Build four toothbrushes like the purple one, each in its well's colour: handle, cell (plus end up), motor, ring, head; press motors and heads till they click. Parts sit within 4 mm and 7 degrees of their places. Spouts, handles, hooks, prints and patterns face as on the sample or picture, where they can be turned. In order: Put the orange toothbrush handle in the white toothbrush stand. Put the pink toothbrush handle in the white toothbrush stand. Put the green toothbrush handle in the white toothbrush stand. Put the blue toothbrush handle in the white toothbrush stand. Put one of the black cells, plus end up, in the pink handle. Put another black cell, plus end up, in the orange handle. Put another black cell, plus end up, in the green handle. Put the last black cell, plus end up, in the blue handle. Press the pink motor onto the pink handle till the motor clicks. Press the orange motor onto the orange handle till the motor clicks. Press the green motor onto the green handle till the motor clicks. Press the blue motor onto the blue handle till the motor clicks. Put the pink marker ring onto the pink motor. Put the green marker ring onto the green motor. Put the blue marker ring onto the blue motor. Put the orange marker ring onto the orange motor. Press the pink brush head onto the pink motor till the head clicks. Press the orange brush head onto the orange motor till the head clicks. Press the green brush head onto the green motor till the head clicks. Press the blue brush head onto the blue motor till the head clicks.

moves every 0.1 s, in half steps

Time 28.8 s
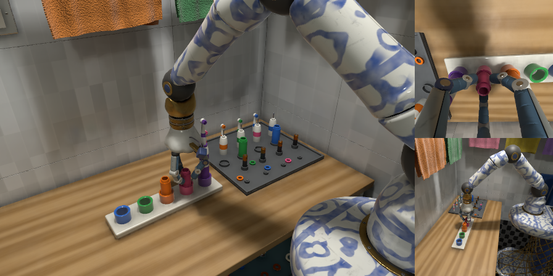C530 R482624418500600500400500496027t500479646i518510646m480511646e530508379

R500484500t500494500i506504500m496503500
R500468500
R500446500
R500426500i502501500
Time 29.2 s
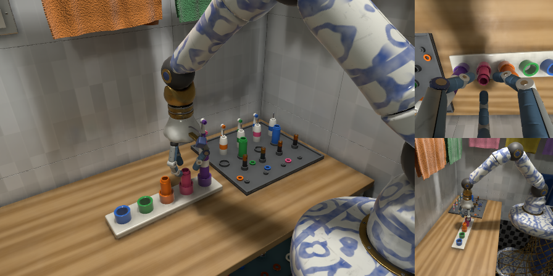C530 R482615418500600500400500496039t500473646i523514646m476514646e532505377

R500412500
R497404503
R491412512
R485428527
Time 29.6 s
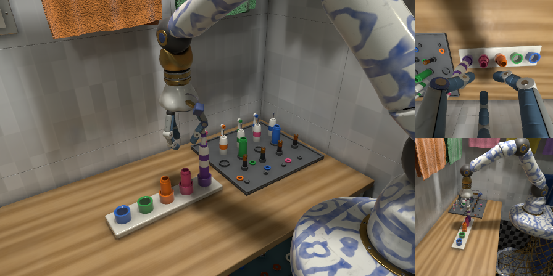C530 R481595420499600500400499496039t500473646i524514646m476514646e538499373

R484454550e488516516
R489478569
R511498579
R538510579
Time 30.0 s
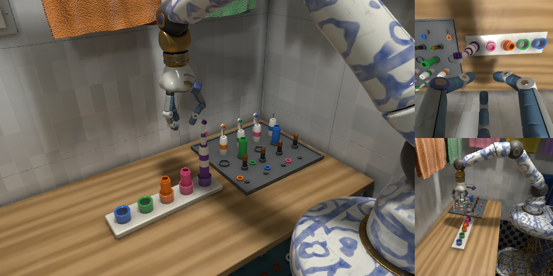C530 R482591435500600500400500496039t500473646i524514646m476514646e536503379

R561518571500498500500
R576522560
R584524552
R589524547
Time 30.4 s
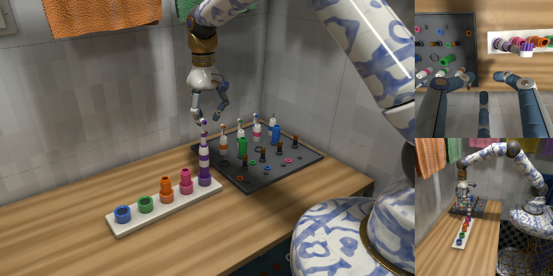C530 R498596448500600500400500495039t500473646i524514646m476514646e542504387

R590524545
R588526544
R584536543500498500500
R576548543
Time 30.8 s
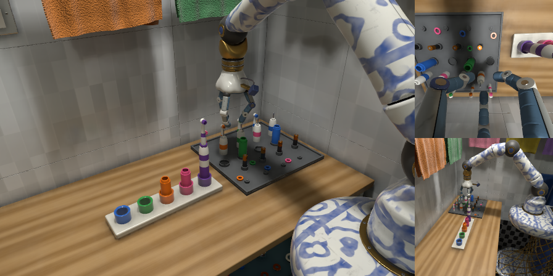C530 R517604458500600500400500494039t500473646i524514646m476514646e549504393

R558556539
R538560530
R520552517
R509538506
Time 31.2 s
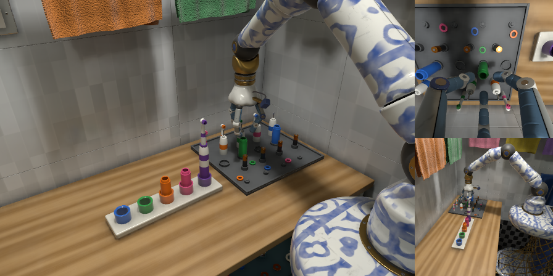C530 R524616464500600499400500494040t500473646i524514646m476514646e551510400

R502520500
hold
hold
hold
R500508500
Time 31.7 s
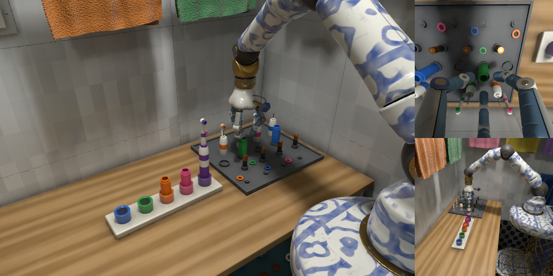C530 R524617464500600500400500494040t500473646i524514646m476514646e551511401

R502520500
R502528500
R500532500e486516507
R500528500e486516505
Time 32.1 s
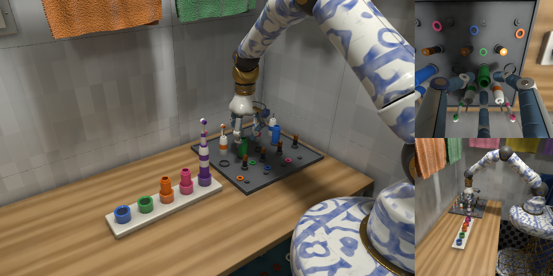C530 R525623464500600500400500494040t500473646i524514646m476514646e549514402

R500524500e493512504
Re499506504
R500504500
hold
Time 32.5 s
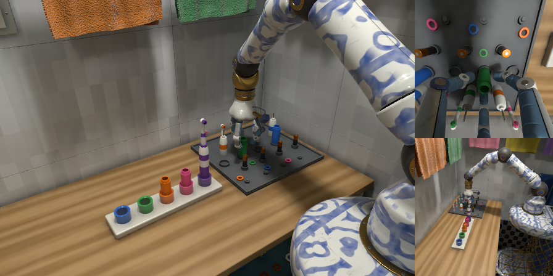C530 R525626464500600500400500494040t500473646i524514646m476514646e548515403

Rt500501500i498499500m501499500
Rt500503500i496498500m503498500
hold
Rt500503500i496498500m503498500
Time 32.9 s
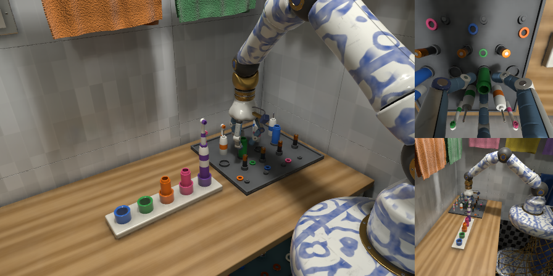C530 R525626464500600500400500494033t500475646i521512646m478512646e548515403

Rt500503500i496498500m503498500
Rt500503500i496498500m503498500
Rt500503501i496497500m503498501
Rt500503501i496497500m503498501
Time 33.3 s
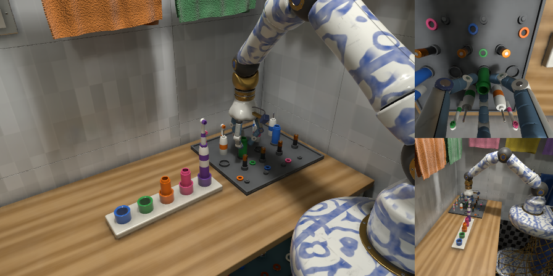C530 R525626464500600500400500494026t500479647i517510647m481510647e548515403

Rt500504500i496497500m504498500
Rt500501499i499499499m502499499
Rt500507497i491495495m509495495
Rt500513494i484491490m516491491
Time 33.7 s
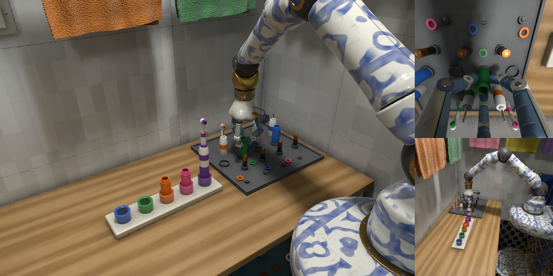C530 R525626464500600500400500494022t500480646i516509646m483510646e548515403

R500498500t500516492i480489488m520488488
R500488500t500511495i486493493m513492493
R500476500
R500456500
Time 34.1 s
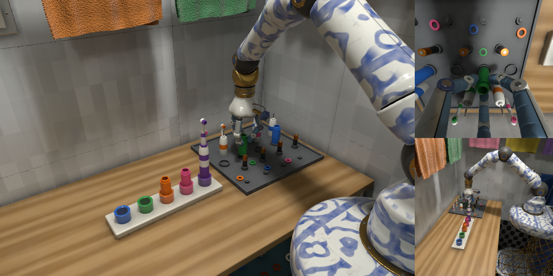C530 R524622464500600500400500494021t500481646i515509646m483510646e549514402

R500438500
R500418500
R499404498
R486408488t500511495i486492492m514491492
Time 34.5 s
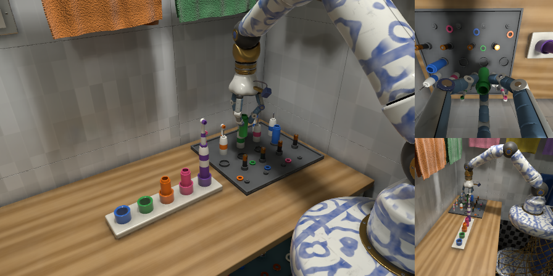C530 R524604464500600500400500494021t500481646i515509646m483510646e552507397

R471420476t500513494i484491491m516490491
R447442462t500514493i482489490m518488490
R428462451t500515493i481489489m518488489
R414484446t500513494i484491491m515490491
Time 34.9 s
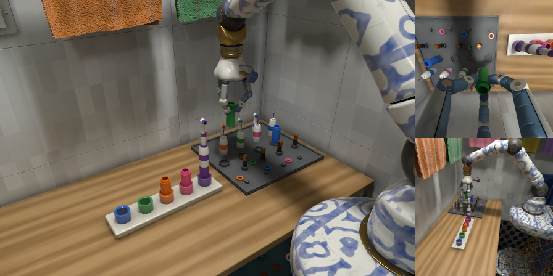C530 R511593455500600500400500494021t500481646i515508646m484510646e550501389

R408498446500498500500t500510495i487493493m512491493
R408506448
R408508448
R406508448
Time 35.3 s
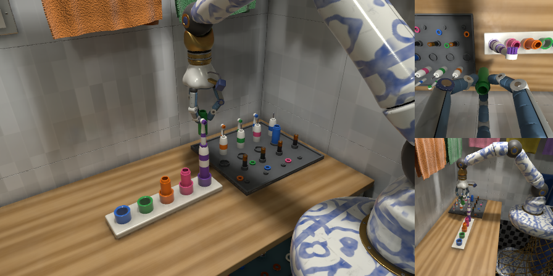C530 R491594443500600500400500493021t500480646i515508646m483509646e542503385

R406508448
R408510446500498500500
R411508445
R412508441
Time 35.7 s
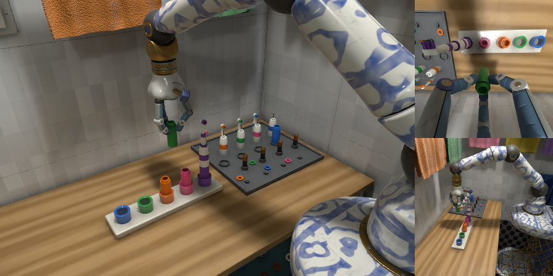C530 R471596431501600500400501493021t500480646i515508646m483509646e532509382

R417508436e454526470
R425510428
R438514419
R463524417501498502500
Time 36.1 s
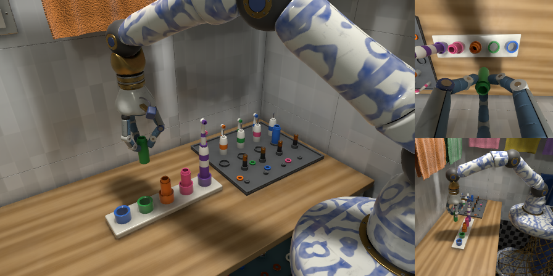C530 R457598416501600500400501493021t500480646i515508646m483509646e523513375

R489538419
R508552436t500512495i487492493m514491493
R514562458t500514494i485491491m516490491
R511556480t500515493i483490490m518489490
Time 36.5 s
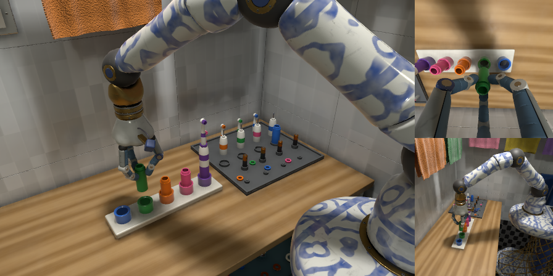C530 R457611402500600501400500492021t500481646i515508646m483509646e522511368

R506540493t500516492i482489489m518488489
R502520499t500513494i485491491m515490491
Rt500511496i488493494m512492494
hold
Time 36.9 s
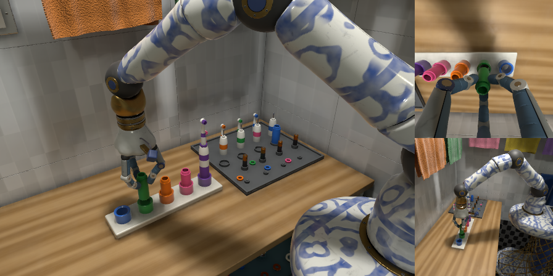C530 R458615402500600500400500492021t500480646i515508646m483509646e521512369

Rt500511495
R500500500
R500508498500500498500
R501516496
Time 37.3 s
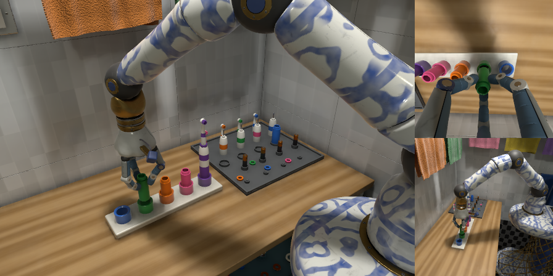C530 R458616401501600501400501492021t500481646i515508646m483509646e520513369

R500516498500500498500
R500514500
R500518500
R500524500
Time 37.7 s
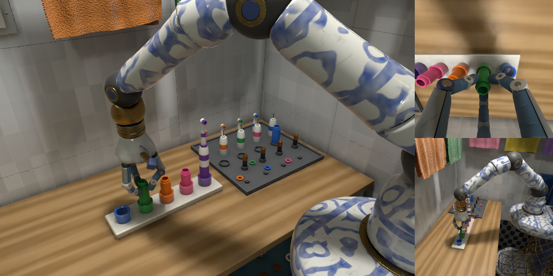C530 R458620401501600501400501492021t500481646i515508646m483509646e519515369

R500526500
R500524500
R502514499
hold
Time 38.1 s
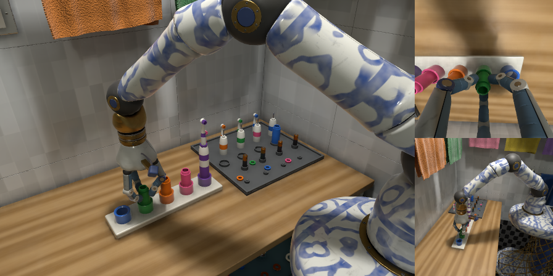C530 R458624401501600501400501492021t500481646i515508646m483509646e517517369

R500500500t500512495i486492493m513490493
Rt500513494i484491491m515489491
Rt500511495i487493493m512491493
Rt500504498i496498498m504497498
Rt500499500i501500500m500501500
Rt500499500i501501500m499501500
Rt500498500i502501500m499501500
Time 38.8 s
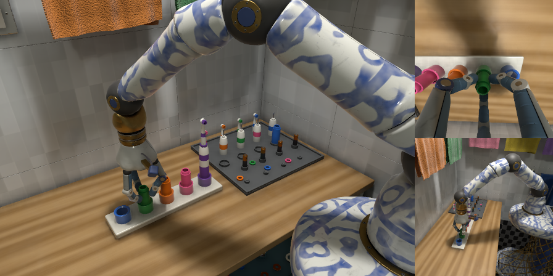C530 R458624401501600501400501492026t500478646i517510646m481511646e517517369

Rt500498500i502501500m498501500
Rt500498500
Rt500499500
R500498500t500498500i504502500m498501500
R500484500t500496500i506504500m496503500
R500466500t500496500
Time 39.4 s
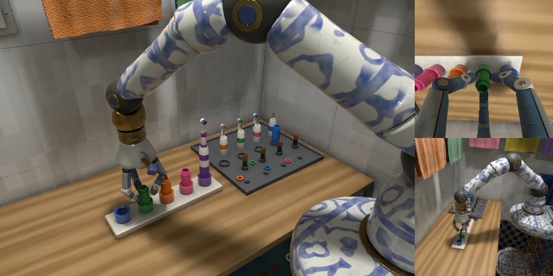C530 R458622401501600501400501492035t500474646i522512646m478513646e518516369

R500442500t500497500m497502500
R500422502
R496412509
R491412520
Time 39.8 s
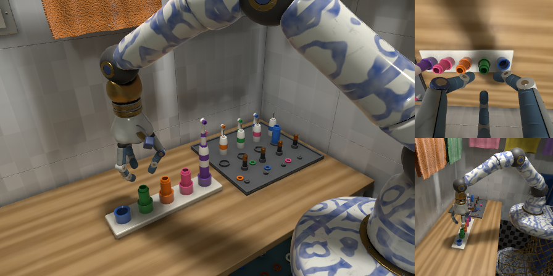C530 R457605402501600501400501492040t500472646i524514646m476514646e522510368

R491428543
R498448565
R521470581
R544484587
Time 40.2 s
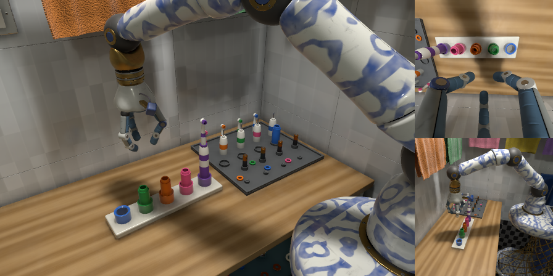C530 R459595417501600501400501492040t500472646i524514646m476514646e524511374

R564492582
R576496574
R582498568500502500500
R586500562e536480519
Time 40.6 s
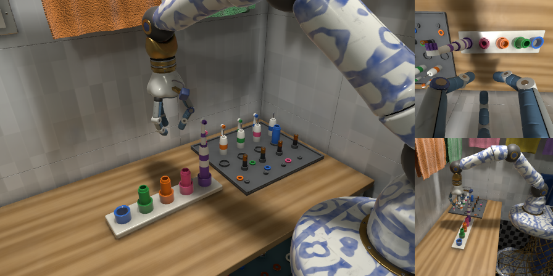C530 R473594432501600501400501492040t500472646i524514646m476514646e532508381

R588500561e537480517
R591498557500500500500e539482518
R591498557
R591498555
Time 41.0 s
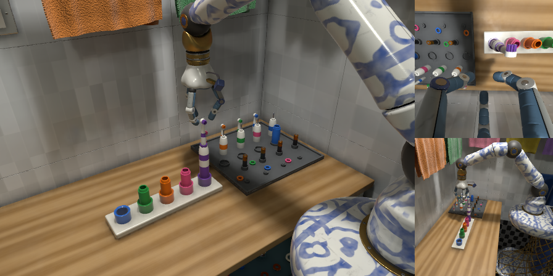C530 R495594446500600501400500492040t500472646i524514646m476514646e540504385

R592500554500502500500
R592500552
R592498554
R592498554
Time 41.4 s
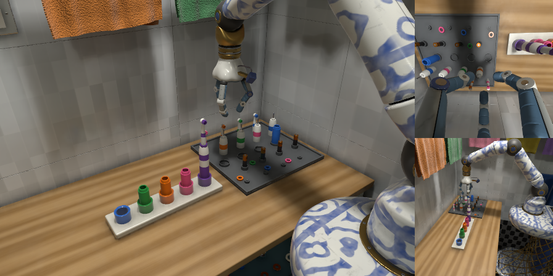C530 R515594458500600501400500493040t500472646i524514646m476514646e549502390

R592500554
R592500554
R589500555498502500500
R589500555
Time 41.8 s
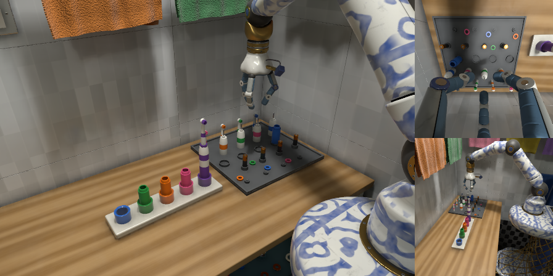C530 R535594470500600500400500494040t500472646i524514646m476514646e557504397

R589510557
R583522556
R568542550
R552560540
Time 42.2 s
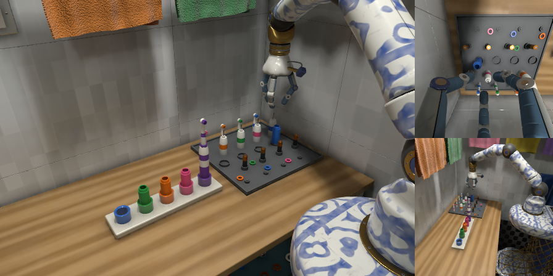C530 R552601482500600499400500494040t500472646i524514646m476514646e564510406

R529574524e501536529
R512578509e492532523
R502564500
R502542499
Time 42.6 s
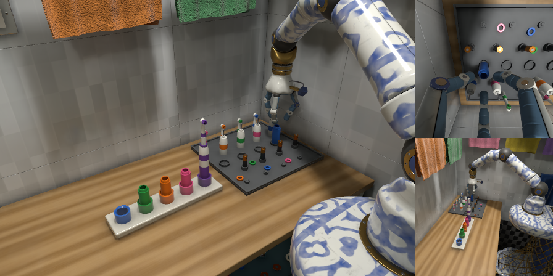C530 R555615484500600499400500494040t500472646i524514646m476514646e564518411

R500520498
hold
hold
hold
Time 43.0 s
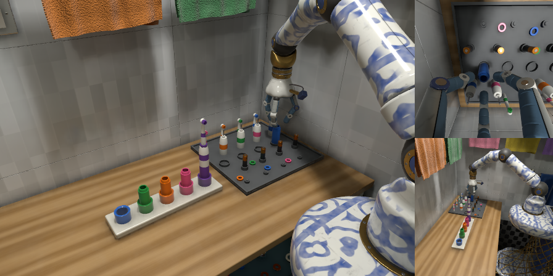C530 R555617484500600500400500494040t500472646i524514646m476514646e564518412

R500508500
R500520502
R500528502
R502532500
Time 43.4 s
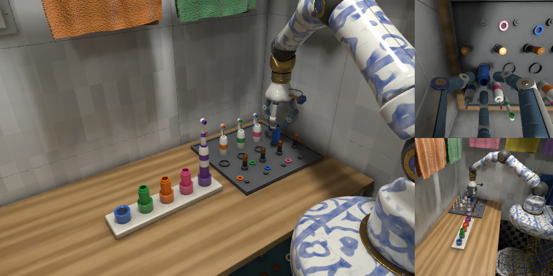C530 R555622484500600500400500494040t500472646i524514646m476514646e564520413

R502530500
R500524500
hold
hold
